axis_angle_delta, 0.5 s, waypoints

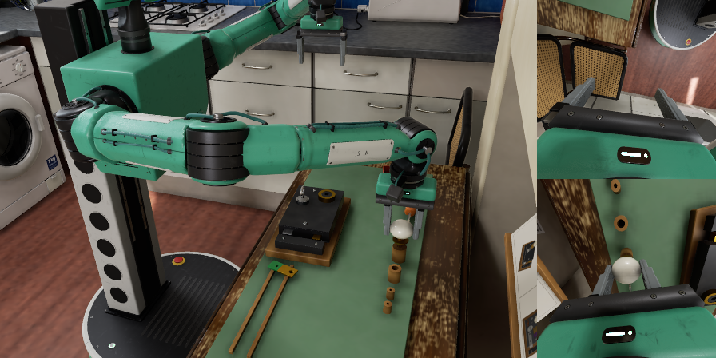R 727 -142 837, 0 0 -100, -100 -4 0, 47. L 418 368 1021, 0 0 -100, -100 -5 0, 110. Base. Camera 786 -1013 1469, -32 80 -51, 94 35 -5

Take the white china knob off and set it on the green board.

right position: 0.0 0.0 -1.2; rotation: -0.06 -0.43 -0.90 0.3; gripper: 3.7
left position: 0.0 0.0 0.0
base: 0.0 0.0 0.0
